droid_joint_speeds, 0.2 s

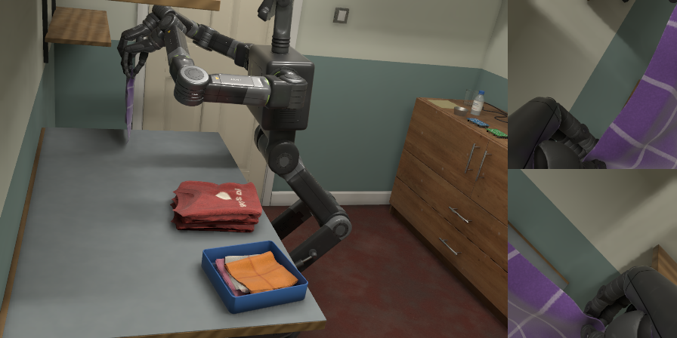R joints 95 63 -68 108 73 -75 31, 522 -284 286, 15 -1 -99, 96 23 14, 0, tips 16 46 121, 22 57 125, 4 55 123, -13 52 122, -27 54 109. L joints 93 9 -67 95 48 -95 49, 519 -55 285, 20 12 -97, -91 40 -14, 0, tips 15 -41 125, 23 -51 126, 4 -49 127, -13 -47 122, -28 -49 110. Torso joints 277. Base. Camera 593 1815 784, -26 -88 -40, -96 23 13

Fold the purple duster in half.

[0.00, 0.00, 0.00, 0.00, 0.00, 0.00, 0.00, 1.00, 0.000, 0.000, 0.000, 0.000, 0.000, 0.000, 0.000, 0.000, 0.000, 0.000, 0.000, 0.000, 0.000, 0.000, 0.000, 0.00, 0.00, 0.00, 0.00, 0.00, 0.00, 0.00, 1.00, 0.000, 0.000, 0.000, 0.000, 0.000, 0.000, 0.000, 0.000, 0.000, 0.000, 0.000, 0.000, 0.000, 0.000, 0.000, 0.000, 0.000, 0.000, 0.00]
